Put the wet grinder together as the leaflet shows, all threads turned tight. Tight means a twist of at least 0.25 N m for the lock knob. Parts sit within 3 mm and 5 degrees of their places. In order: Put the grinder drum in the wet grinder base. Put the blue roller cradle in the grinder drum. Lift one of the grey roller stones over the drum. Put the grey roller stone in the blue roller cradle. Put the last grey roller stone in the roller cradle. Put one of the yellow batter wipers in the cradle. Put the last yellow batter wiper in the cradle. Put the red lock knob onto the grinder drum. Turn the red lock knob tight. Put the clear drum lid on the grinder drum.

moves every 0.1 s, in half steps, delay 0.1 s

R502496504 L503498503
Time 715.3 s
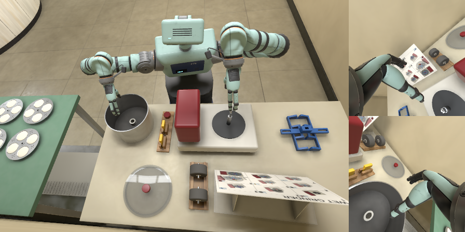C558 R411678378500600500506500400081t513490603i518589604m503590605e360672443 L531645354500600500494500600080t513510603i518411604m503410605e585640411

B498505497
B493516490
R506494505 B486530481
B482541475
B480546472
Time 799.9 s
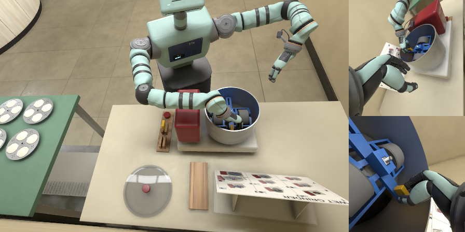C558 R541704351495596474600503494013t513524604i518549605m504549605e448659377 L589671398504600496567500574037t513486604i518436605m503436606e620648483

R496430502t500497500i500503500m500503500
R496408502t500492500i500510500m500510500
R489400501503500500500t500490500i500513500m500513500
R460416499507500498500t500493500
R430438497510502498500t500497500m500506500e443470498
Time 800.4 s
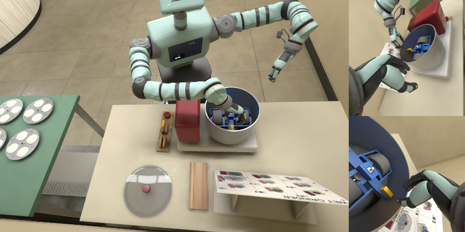C558 R537682351496597476600503494034t513515604i518562606m504562605e445648378 L589671398504600496567500574037t513486604i518436605m503436606e620648483

R408464495508502500500
R395482495507500498500i500501500
R392492498507500498500
R393494503508502500500
R393496512508502500500
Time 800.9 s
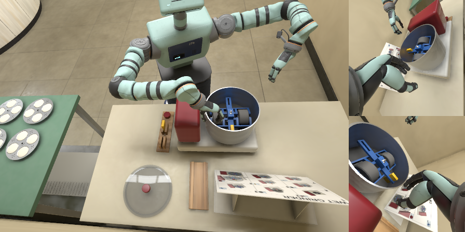C558 R507676351498599483600501493037t513515604i518564606m503564605e419646379 L589671398504600496567500574037t513486604i518436605m503436606e620648484

R394498520507500501500
R395498527507500501500
R398500533508502500500
R402502541510502501500
R404504548507500501500
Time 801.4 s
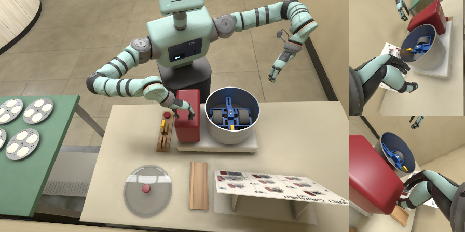C558 R479677360498599489600501492037t513515604i518564606m503564605e392646390 L589671398504600496567500574037t513486604i518436605m503436606e620648484

R407506554507500501500
R411512558508500500500
R421530556508502500500
R432552549510502501500
R450576535510500501500
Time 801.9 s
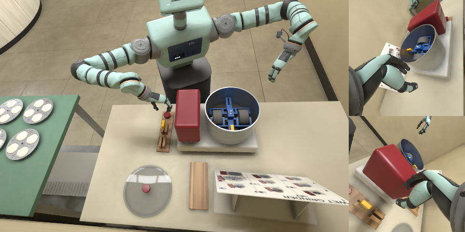C558 R458686374499600495600500491037t513515604i518564606m503564605e372644410 L589671398504600496567500574037t513486604i518436605m503436606e620649483

R469592520508500500500
R486598509
R495594503506500500500e503524484
R497576503
R499552504
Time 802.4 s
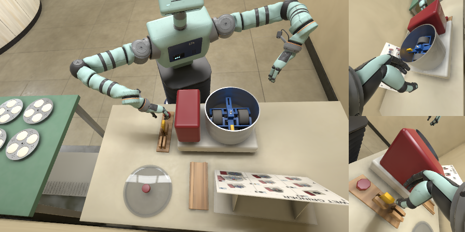C558 R455709376500600500600500491037t513515604i518564606m503564605e370648411 L589671398504600496567500574037t513486604i518436605m503436606e620649483

R499526504500502500500
R499506501
R499498501500500500500
hold
hold
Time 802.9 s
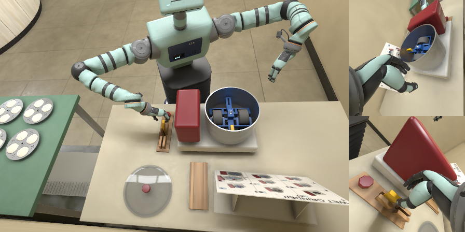C558 R455713376500600500600500490037t513515604i518564606m503564605e371650411 L589671398504600496567500574037t513486604i518436605m503436606e620649483

hold
hold
R501496501
hold
R501498501
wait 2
R497518503500504500500t500503500i500497500m500497500
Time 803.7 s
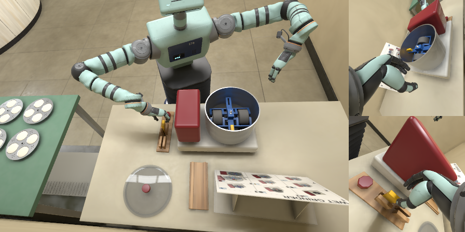C558 R456713376500600500600500490037t513515604i518564606m503564605e371650410 L589671398504600496567500574037t513486604i518436605m503436606e620649483

R497540503500506500500t500505500i500494500m500495500
R497544503500504500500m500495500
R500540503t500504500i500494500m500494500
R500530503t500504500i500494500m500494500
R500518503i500494500m500494500
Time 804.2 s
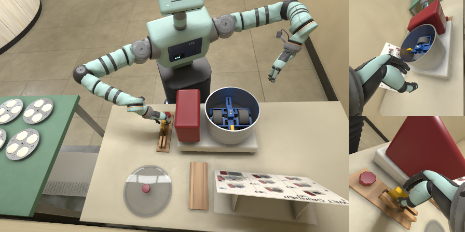C558 R456723376500600500599500487025t513520604i518557606m504558606e371655408 L589671398504600496567500574037t513486604i518436605m503436606e620649483

R499508501t500504500i500494500m500494500
Rt500504500i500494500m500494500
Rt500504500i500494500m500494500
Rt500504500i500494499m500494499
Rt500499500i500494499m500498499
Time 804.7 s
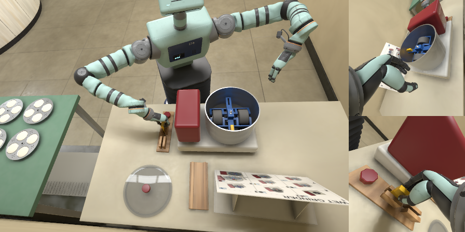C558 R456725376500600500599500487012t513524605i518549606m504549606e371655408 L589671398504600496567500574037t513486604i518436605m503436606e620649483

Rt500506499i500496499m500498499
Rt501512496i499494497m500497498
Rt501517494i499492496m500496498
Rt501516495i499491496
Ri499489496m500495498
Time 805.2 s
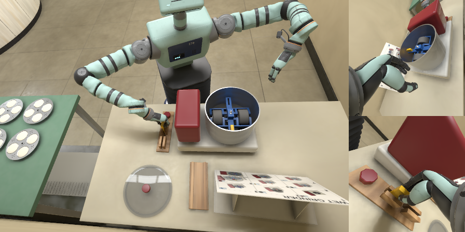C558 R456725376500600500599500487009t513526604i517547605m503548605e371655408 L589671398504600496567500574037t513486604i518436605m503436606e620649483

hold
hold
R499464501
R499430501
R499410504
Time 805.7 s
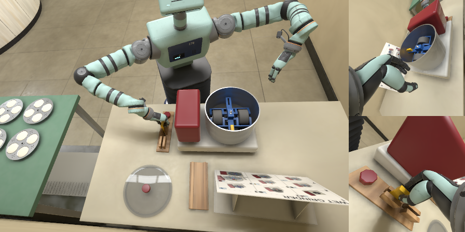C558 R456718376500600500599500487009t512526604i517547605m503548605e371652410 L589671398504600496567500574037t513486604i518436605m503436606e620649483

R500398503
R500394503
R499396501500498500500
R501396501
R506396502
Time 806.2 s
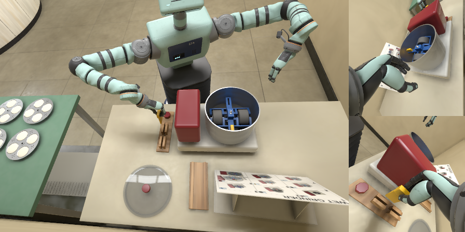C558 R455693376500600500599500488009t512526604i517547605m503548605e370643415 L589671398504600496567500574037t513486604i518436605m503436606e620649483

R517398505500498500500
R532402507e524486467
R552414511500498500500
R569430516499498499500
R586452518499498499500
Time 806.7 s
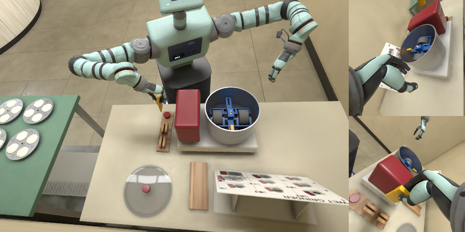C558 R467665378500600499599500490009t512526604i517547605m503548605e378639405 L589671398505600496567500575037t513486604i518436605m503436606e620648483

R595468520499498499500
R599484521497498500500
R600494523496498499500
R600498523e587484454
R599498521497500497500
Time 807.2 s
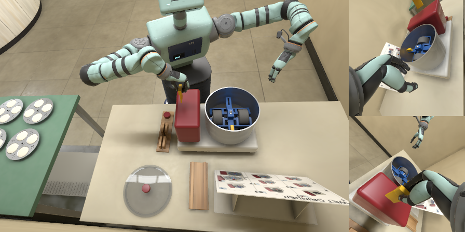C558 R492662383499600497600501491009t512526604i517547605m503548605e401636388 L589671398504600496567500574037t513486604i518436605m503436606e620648483

R599498521497500497500
R599500521
R599500521
R599502521500498497500
R599504521503498497500
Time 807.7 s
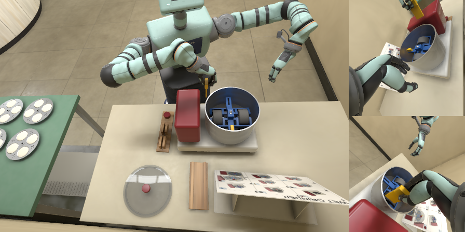C558 R523662389499600497600501492009t512526604i517547605m503548605e429632382 L589671398504600496567500574037t513486604i518436605m503436606e620648483

R596508519503498497500
R580530515503498497500
R562558512503500497500
R533580505503500497500
R507590501
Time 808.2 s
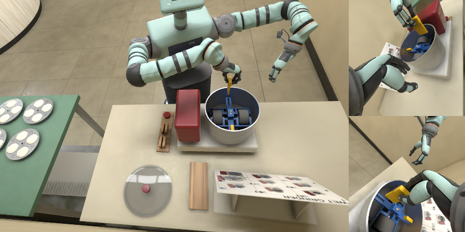C558 R543671393499600500600501493009t512526604i517547605m503548605e448638381 L589671398504600496567500574037t513486604i518436605m503436606e620648483

R497576500
R496554502
R496526502
R496506502
hold
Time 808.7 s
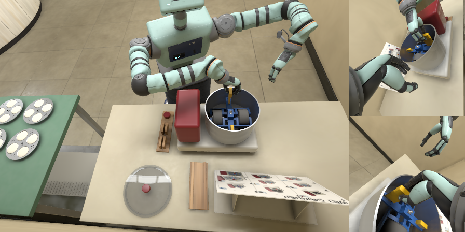C558 R543687393500600500600500493009t512526604i517547605m503548605e448646379 L589671398504600496567500574037t513486604i518436605m503436606e620648484

hold
hold
hold
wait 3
R499504504501498499500
R500510508
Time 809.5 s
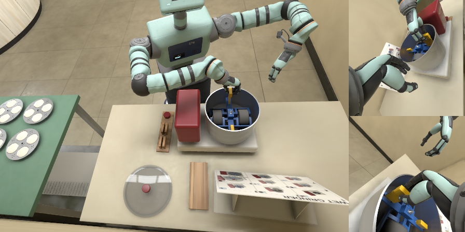C558 R543688393500600501600500494009t512526604i517547605m503548605e448646379 L589671398504600496567500574037t513486604i518436605m503436606e620648483

R499506507
R499500504
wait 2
R497498503
R497502503
R497510503
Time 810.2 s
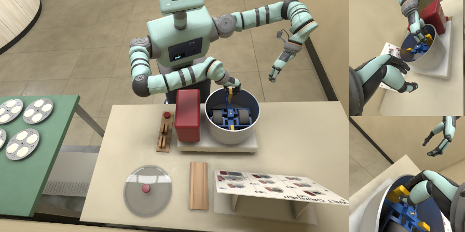C558 R544689394500600501600500494009t512526604i517547605m503548605e448647379 L589671398504600496567500574037t513486604i518436605m503436606e620648483

R497516503t500515495
R496512502
R497502500
hold
hold
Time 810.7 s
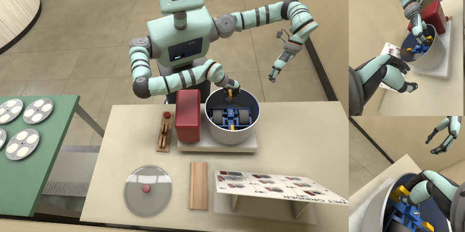C558 R544692394500600501600500494009t512526604i517547605m503548605e448649378 L589671398504600496567500574037t513486604i518436605m503436606e620648483

R497508503
R497522503
R496534502
R497540500
R497534500
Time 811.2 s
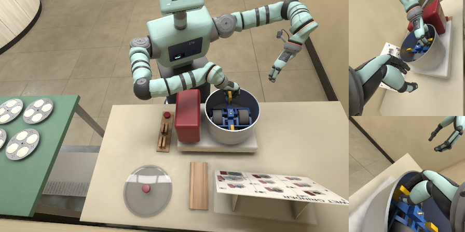C558 R543699394500600501600500494009t512526604i517547605m503548605e448654378 L589671398504600496567500574037t513486604i518436605m503436606e620648483

R497524503
R497516503
R499508501
R499502501
hold
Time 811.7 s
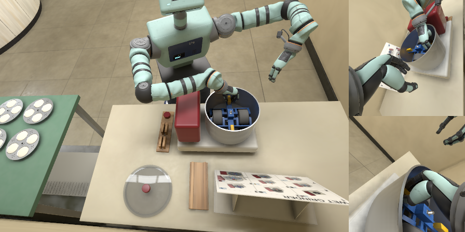C558 R544704394500600501600500494009t512526604i517547605m503548605e448657378 L589671398504600496567500574037t513486604i518436605m503436606e620648483

hold
R496496502t501507498i500495498m500498499
R493494502t500499500i500499500m500499500
R493494502i500501500m500501500
R493490502t500499500i500502500m500502500
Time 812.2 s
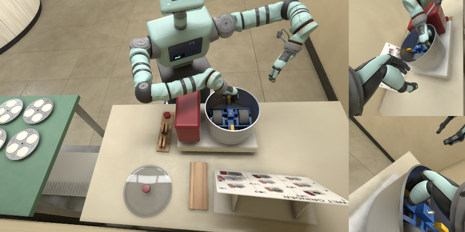C558 R543704394500600501600500494011t512524604i517548606m503548606e448657378 L589671398504600496567500574037t513486604i518436605m503436606e620648483

R493462502t500499500i500502500m500503500
R496432502t500498500i500503500m500503500
R497410503500498500500t500492500i500511500m500510500
R493402507t501487500i500516499m500515499
R477410523500498500500t501483501i501519500m501514500
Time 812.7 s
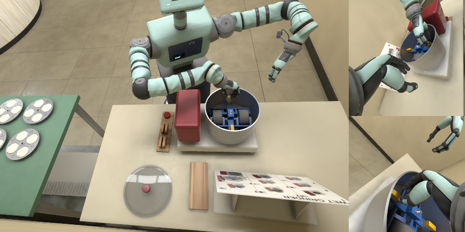C558 R542686395500600501600500495029t512517604i517558606m503559605e447645379 L589671398504600496567500574037t513486604i518436605m503436606e620648483

R457426539500496500500t501485500i501515500m501515500
R438456557t500492500
R426484568500498500500t500498500
R419494567500496500500
R414498560501496501500
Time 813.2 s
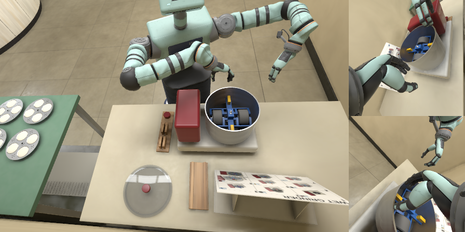C558 R528676408501600500600499497056t512504605i518573606m504573605e434635381 L589671398504600496567500574037t513486604i518436605m503436606e620648483

R406500545503496503500
R401498530501496501500
R397498513501496501500
R395500498
R397500480500496503500
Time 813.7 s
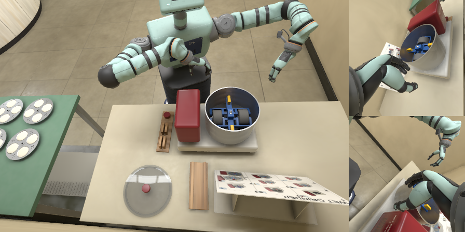C558 R502676416501600500600499501056t512505605i518573606m504573605e407635386 L589671398504600496567500574037t513486604i518436605m503436606e620648483

R402498469500496503500
R403498465501496501500
R403500462
R404508460500496503500
R409520461
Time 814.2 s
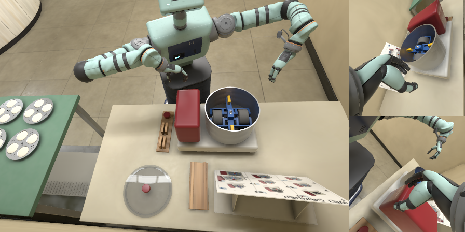C558 R475676406502600500600498504056t512505605i518573606m504573605e376640407 L589671398504600496567500574037t513486604i518436605m503436606e620648483

R420544466500496503500
R438566474500496503500
R461572484
R481568494499498501500
R493568499e498534485
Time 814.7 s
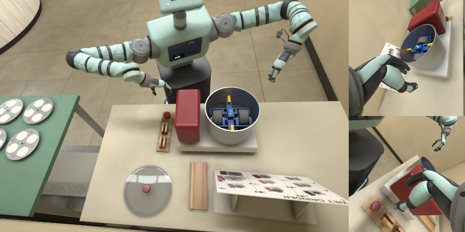C558 R459691399501600501600499507056t512505605i518573606m504573605e368640421 L589671398504600496567500574037t513486604i518436605m503436606e620648483

R496578502499498501500e496562475
R496594502499498501500e497580470
R497598503500498500500e500578473
R497594503500496500500e502570477 Le501502499
R499576504
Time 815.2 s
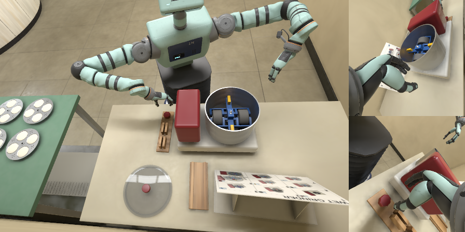C558 R458719399501600500599499510056t512505605i518573606m504573605e367658414 L589671398504600496567500574037t513486604i518436605m503436606e620648483

R499552504
R500524503499500501500
hold
R499498501
hold
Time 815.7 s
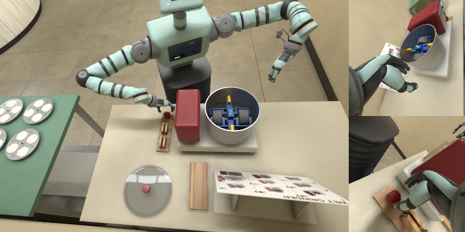C558 R458726399500600500599500511056t512505605i518573606m504573605e367664413 L589671398504600496567500574037t513486604i518436605m503436606e620648483

R499500501i500499500m500497500
R496518499t500503500i500496500m500495500
R494538498m500495500
R496542499i500496500m500495500
R499538501t500503500i500496500m500495500
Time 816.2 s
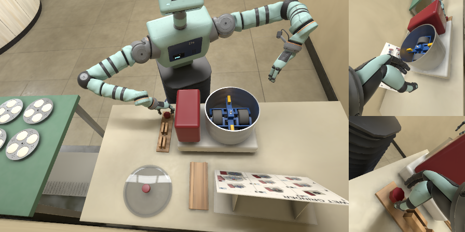C558 R457733398500600500599500511049t513507605i518569606m504568605e367669413 L589671398504600496567500574037t513486604i518436605m503436606e620648483

R499530501t500503500i500496500m500495500
R497520503i500495500m500495500
R500508503t500503500i500495500m500495500
Rt500504500i500494500m500495500
Rt500504500i500494500m500495500
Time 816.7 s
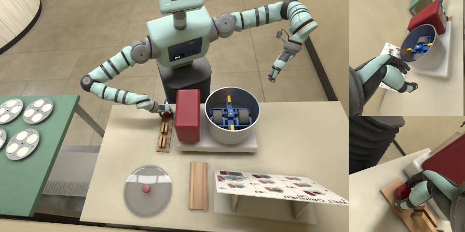C558 R457739398500600500599500511038t513511605i518562606m504561605e368673413 L589671398504600496567500574037t513486604i518436605m503436606e620648483

Rt500504500i500494500m500495500
Rt500501500i500498500m500499500
Rt501513498i500492498m500497499
Rt502525494i500486495m500494497
Rt503532490i499481493m500490496
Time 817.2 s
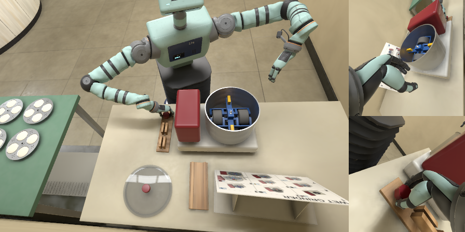C558 R457739398500600500599500511032t513514605i518559605m504558605e368673413 L589671398504600496567500574037t513486604i518436605m503436606e620648483

Rt503530491
Rt503530491i499479493m500489496
hold
hold
hold
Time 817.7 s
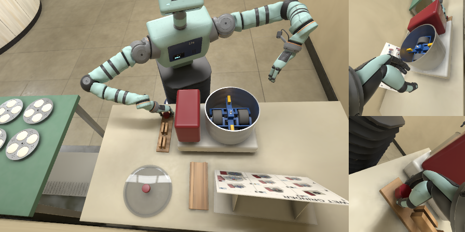C558 R457739398500600500599500511031t513515604i519559605m503557605e368673413 L589671398504600496567500574037t513486604i518436605m503436606e620648483

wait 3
R500498503
hold
hold
R499462501500498500500
R499426501
R500406503500496500500
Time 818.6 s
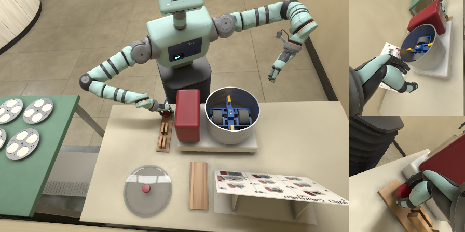C558 R457731399500600500599500511030t513515604i519559605m503557605e367667413 L589671398504600496567500574037t513486604i518436605m503436606e620648483

R501394501500494500500
R501390501500492500500
R499390501500492500500
R499390501501494499500
R501390501501494499500
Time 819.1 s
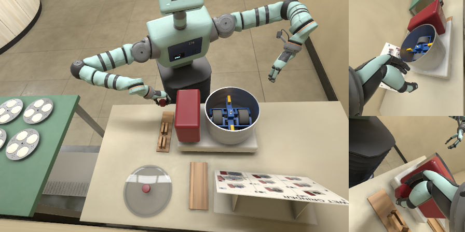C558 R458698399500600499598500518030t513515604i519559605m503557605e367648417 L589671398504600496567500574037t513486604i518436605m503436606e620648483

R508392497503492500500
R519396488503492500500
R540412474501492499500
R564432461500490500500
R581456451500492500500
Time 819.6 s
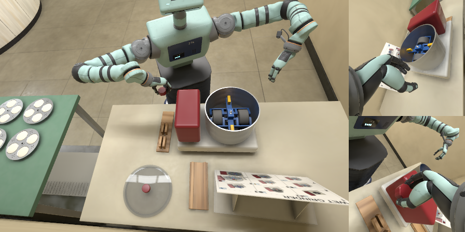C558 R469676391500600500596500526030t513515604i519559605m503557605e377652402 L589671398505600496567500575037t513486604i518436605m503436606e620648483

R591476449500494500500
R595486453499494499500
R597490458499492499500
R598494462499492499500
R602496467499494499500
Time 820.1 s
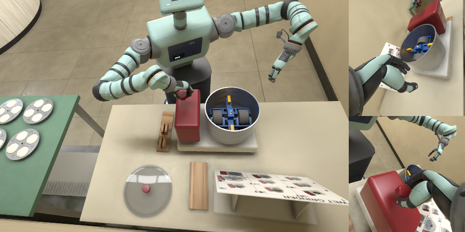C558 R496673379499600501594501533030t513515605i519559605m503557605e406656381 L589671398505600496567500574037t513486604i518436605m503436606e620648483

R602498473497494497500
R605500478497494497500
R605502484497494497500
R606504490497494497500
R604504494499496499500
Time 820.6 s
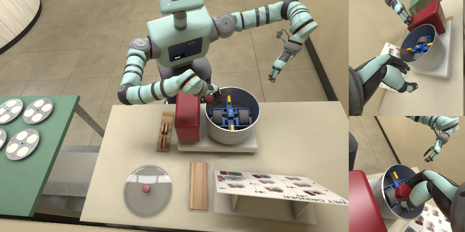C558 R523674374499600501592500539030t513515604i519559605m503557605e436656376 L589671398504600496567500574037t513486604i518436605m503436606e620648484

R599510497499494499500
R579538498497494497500
R554566500497494497500
R525568499
R504554498
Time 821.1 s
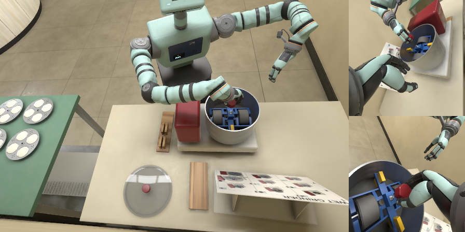C558 R542686373499600500590501544030t513515604i519559605m503557605e455661379 L589671398504600496567500574037t513486604i518436605m503436606e620648483

R496528502
R497508503
hold
hold
R500506500
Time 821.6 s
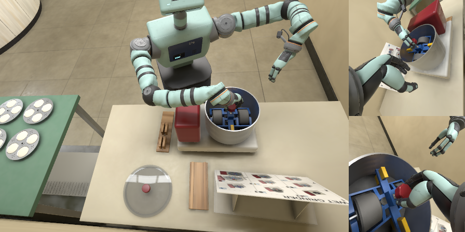C558 R542690373500600500590501544030t513515604i519559605m503557605e454664379 L589671398504600496567500574037t513486604i518436605m503436606e620648484

R504514498
R503516500
R499514501
R497512503
R499512501500506500500
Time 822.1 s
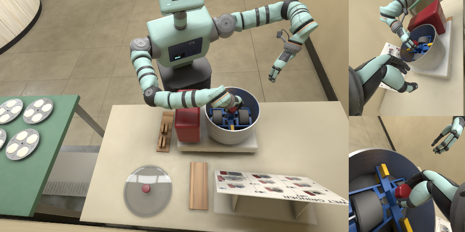C558 R543695373500600500590500543030t513514605i519558605m503556605e455667379 L589671398504600496567500574037t513486604i518436605m503436606e620648484

R499506499500534500500
R499502499499566499500
R499500499499580499500
R497500497500582500500
R497500497500582500500
